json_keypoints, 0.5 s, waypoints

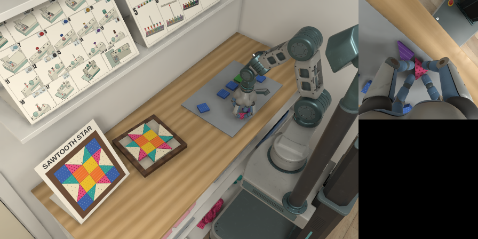R 367 -154 34, 0 0 -100, 8 100 0, 32, tips 0 -26 157, 25 0 157, 0 25 158, -25 0 157. Base. Camera -102 852 1229, 43 -49 -76, -76 -65 -1
{"arm": {"points": [367.2, -153.8, 154.4, 365.4, -180.0, 34.5, 369.6, -128.2, 34.4], "thumb": [0.0, -25.7, 157.3], "index": [25.3, 0.0, 157.3], "middle": [0.0, 25.2, 157.6], "ring": [-25.4, 0.0, 157.3]}, "base": [0.0, 0.0, 0.000]}

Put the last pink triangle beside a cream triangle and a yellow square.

{"arm": {"points": [367.3, -153.6, 154.2, 366.1, -174.1, 34.3, 369.4, -133.6, 34.2], "thumb": [0.0, -18.5, 157.4], "index": [22.0, 0.0, 157.4], "middle": [0.0, 21.2, 157.2], "ring": [-19.0, 0.0, 157.4]}}
